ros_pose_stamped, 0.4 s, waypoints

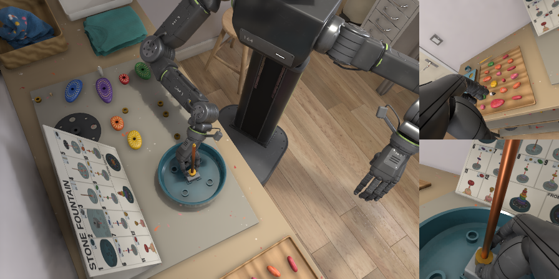R 523 4 61, 22 45 -86, 91 -42 2, 10, tips 12 24 104, 13 55 106, 6 37 53, -8 34 48, -18 34 43. L 379 425 324, 0 0 -100, -100 0 0, 81, tips 13 10 103, 18 -89 104, 3 -90 105, -11 -90 102, -24 -88 86. Base. Camera 884 227 1068, -43 -21 -88, -55 83 7
right_pose: {position: {x: 0.5233, y: 0.0036, z: 0.0613}, orientation: {x: -0.813, y: -0.520, z: -0.224, w: 0.134}}
right_gripper: {position: 0.0097}
right_thumb: {thumb_x: 0.0117, thumb_y: 0.0238, thumb_z: 0.1041}
right_index: {index_x: 0.0131, index_y: 0.0549, index_z: 0.1057}
right_middle: {middle_x: 0.0056, middle_y: 0.0373, middle_z: 0.0530}
right_ring: {ring_x: -0.0078, ring_y: 0.0340, ring_z: 0.0482}
right_little: {little_x: -0.0180, little_y: 0.0340, little_z: 0.0434}
left_pose: {position: {x: 0.3790, y: 0.4251, z: 0.3239}, orientation: {x: 0.707, y: -0.707, z: 0.000, w: 0.002}}
left_gripper: {position: 0.0806}
left_thumb: {thumb_x: 0.0126, thumb_y: 0.0104, thumb_z: 0.1033}
left_index: {index_x: 0.0177, index_y: -0.0891, index_z: 0.1042}
left_middle: {middle_x: 0.0033, middle_y: -0.0896, middle_z: 0.1052}
left_ring: {ring_x: -0.0105, ring_y: -0.0901, ring_z: 0.1021}
left_little: {little_x: -0.0237, little_y: -0.0879, little_z: 0.0857}
base: {forward: 0.0000, left: 0.0000, turn_left: 0.000}

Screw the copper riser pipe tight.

right_pose: {position: {x: 0.5234, y: 0.0030, z: 0.0620}, orientation: {x: -0.801, y: -0.538, z: -0.222, w: 0.136}}
right_gripper: {position: 0.0126}
right_thumb: {thumb_x: 0.0126, thumb_y: 0.0224, thumb_z: 0.1043}
right_index: {index_x: 0.0145, index_y: 0.0586, index_z: 0.1058}
right_middle: {middle_x: 0.0056, middle_y: 0.0372, middle_z: 0.0541}
right_ring: {ring_x: -0.0078, ring_y: 0.0330, ring_z: 0.0492}
right_little: {little_x: -0.0180, little_y: 0.0330, little_z: 0.0435}
left_pose: {position: {x: 0.3787, y: 0.4247, z: 0.3242}, orientation: {x: 0.707, y: -0.707, z: 0.000, w: 0.001}}
